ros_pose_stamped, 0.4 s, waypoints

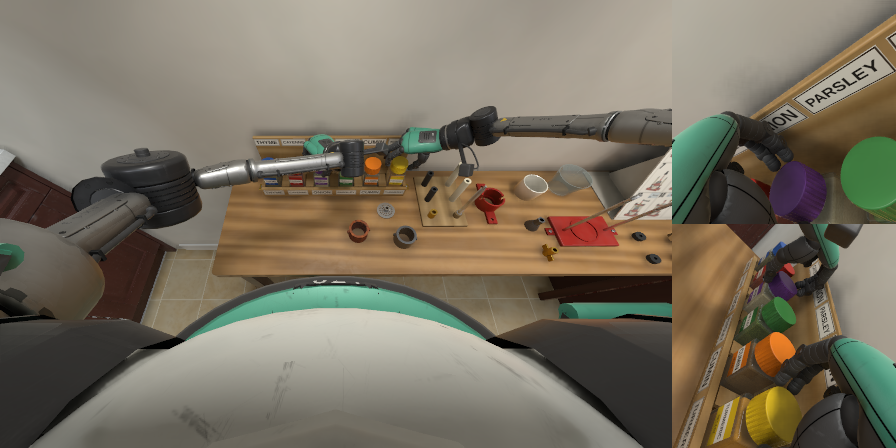R 520 -190 920, 21 17 -96, 17 96 21, 53, tips 15 13 124, 24 81 125, 7 81 126, -10 40 66, -22 39 60. L 519 46 922, 16 28 -95, -89 -38 -26, 54, tips 15 -12 124, 24 -81 126, 6 -81 126, -10 -41 66, -21 -39 60. Base. Head 0 63. Camera 69 -1 1433, 44 0 -90, 0 -100 0
right_pose: {position: {x: 0.5197, y: -0.1899, z: 0.9197}, orientation: {x: 0.096, y: 0.986, z: 0.098, w: 0.099}}
right_gripper: {position: 0.0533}
right_thumb: {thumb_x: 0.0154, thumb_y: 0.0128, thumb_z: 0.1243}
right_index: {index_x: 0.0241, index_y: 0.0810, index_z: 0.1255}
right_middle: {middle_x: 0.0067, middle_y: 0.0811, middle_z: 0.1257}
right_ring: {ring_x: -0.0101, ring_y: 0.0401, ring_z: 0.0659}
right_little: {little_x: -0.0216, little_y: 0.0386, little_z: 0.0600}
left_pose: {position: {x: 0.5194, y: 0.0460, z: 0.9215}, orientation: {x: -0.830, y: 0.534, z: 0.009, w: 0.160}}
left_gripper: {position: 0.0538}
left_thumb: {thumb_x: 0.0149, thumb_y: -0.0122, thumb_z: 0.1242}
left_index: {index_x: 0.0236, index_y: -0.0812, index_z: 0.1256}
left_middle: {middle_x: 0.0065, middle_y: -0.0808, middle_z: 0.1257}
left_ring: {ring_x: -0.0098, ring_y: -0.0407, ring_z: 0.0656}
left_little: {little_x: -0.0214, little_y: -0.0389, little_z: 0.0597}
base: {forward: 0.0000, left: 0.0000, turn_left: 0.000}
head: {pan: -0.002, tilt: 1.100}

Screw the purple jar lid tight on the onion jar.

right_pose: {position: {x: 0.5214, y: -0.1881, z: 0.9188}, orientation: {x: -0.049, y: 0.988, z: 0.117, w: 0.083}}
right_gripper: {position: 0.0539}
right_thumb: {thumb_x: 0.0150, thumb_y: 0.0122, thumb_z: 0.1250}
right_index: {index_x: 0.0241, index_y: 0.0811, index_z: 0.1255}
right_middle: {middle_x: 0.0067, middle_y: 0.0812, middle_z: 0.1257}
right_ring: {ring_x: -0.0102, ring_y: 0.0401, ring_z: 0.0658}
right_little: {little_x: -0.0213, little_y: 0.0386, little_z: 0.0600}
left_pose: {position: {x: 0.5191, y: 0.0459, z: 0.9190}, orientation: {x: -0.900, y: 0.408, z: 0.043, w: 0.145}}
left_gripper: {position: 0.0541}
left_thumb: {thumb_x: 0.0153, thumb_y: -0.0119, thumb_z: 0.1242}
left_ring: {ring_x: -0.0098, ring_y: -0.0407, ring_z: 0.0657}
left_little: {little_x: -0.0208, little_y: -0.0390, little_z: 0.0589}
base: {forward: -0.0001, left: -0.0001, turn_left: 0.000}
